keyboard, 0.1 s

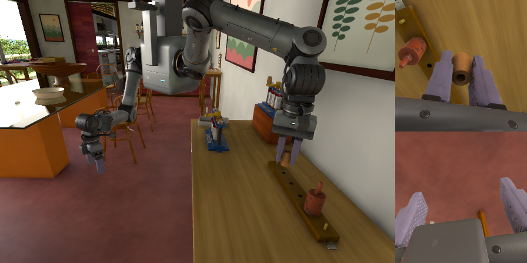R -438 519 771, 0 100 0, -73 0 69, 94. L 251 275 477, 1 100 -1, -88 1 47, 24. Base. Camera 1303, 1 40 92, 100 -4 0

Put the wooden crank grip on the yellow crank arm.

L> a2 r8 w5 x12
